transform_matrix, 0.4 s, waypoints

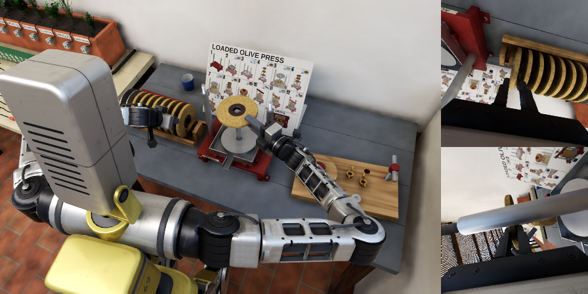R 486 -196 249, 59 81 0, 0 0 -100, 14. L 511 100 167, 63 -11 -76, 17 99 0, 22. Base. Camera -142 -334 999, 55 22 -81, 25 -96 -9
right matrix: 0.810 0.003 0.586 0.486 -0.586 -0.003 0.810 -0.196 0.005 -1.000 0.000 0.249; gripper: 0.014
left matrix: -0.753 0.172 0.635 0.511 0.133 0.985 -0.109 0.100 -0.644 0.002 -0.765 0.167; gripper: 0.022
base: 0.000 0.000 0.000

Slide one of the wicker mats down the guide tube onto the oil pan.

right matrix: 0.806 -0.044 0.591 0.486 -0.592 -0.063 0.803 -0.196 0.002 -0.997 -0.077 0.187; gripper: 0.000
